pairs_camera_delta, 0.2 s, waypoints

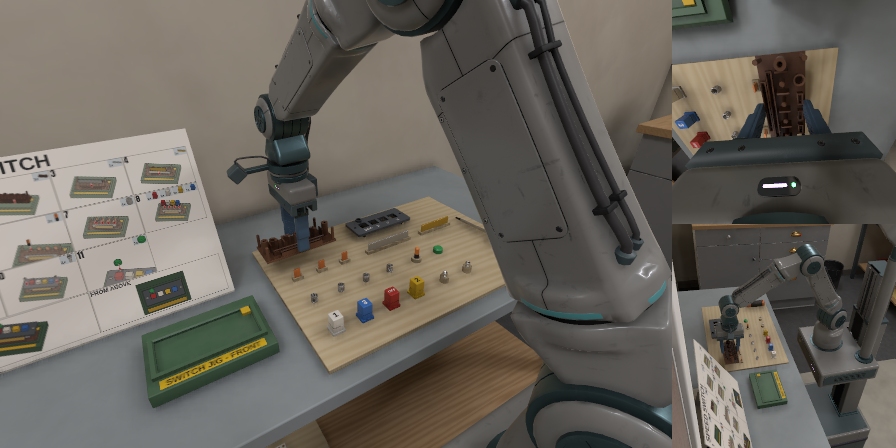R -75 23 673, 4 87 50, -48 -42 77, 54. Camera 1270, -4 -87 -49

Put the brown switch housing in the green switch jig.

position x=-17 y=+24 z=-45 rotation rx=-0.3 ry=+0.0 rz=-0.1 grip=-10
